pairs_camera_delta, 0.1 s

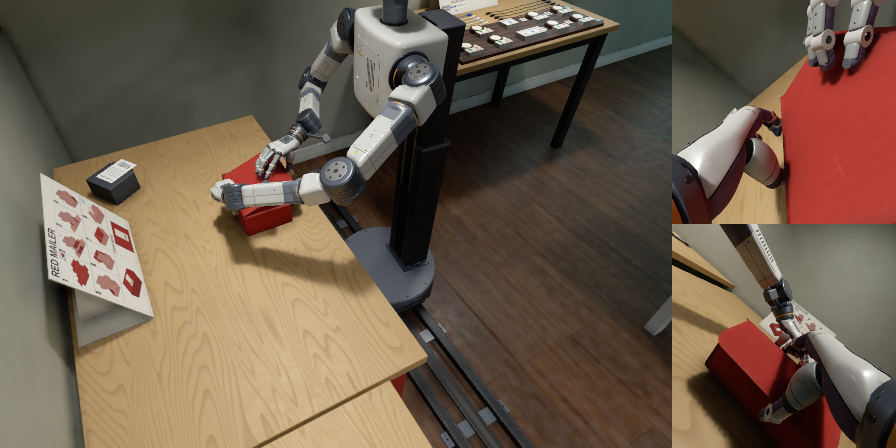R -201 -162 1488, -35 90 25, -51 5 -86, 96, tips 17 -13 122, 21 94 127, 4 106 125, -12 107 122, -27 103 103. L -344 -69 1469, -15 49 86, 49 79 -37, 62, tips 12 -8 124, 22 -84 125, 6 -86 125, -10 -40 66, -21 -39 60. Base. Camera 1041, -1 -71 -71

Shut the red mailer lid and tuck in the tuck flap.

R: position x=-20 y=-1 z=-17 rotation rx=+2.1 ry=-0.9 rz=-2.7 grip=-13 thumb thumb_x=-4 thumb_y=+6 thumb_z=+1 index index_x=+0 index_y=+1 index_z=-1 middle middle_x=+0 middle_y=-1 middle_z=+0 ring ring_x=+0 ring_y=+0 ring_z=+0 little little_x=+0 little_y=+2 little_z=+0 | L: position x=+2 y=-2 z=+3 rotation rx=+0.0 ry=+0.2 rz=+0.1 grip=+1 thumb thumb_x=+5 thumb_y=+0 thumb_z=+1 index index_x=+1 index_y=-2 index_z=+0 middle middle_x=+0 middle_y=+0 middle_z=+1 ring ring_x=+0 ring_y=+0 ring_z=+0 little little_x=+0 little_y=-1 little_z=+0 | base forward=+0 left=+0 turn_left=+0.0
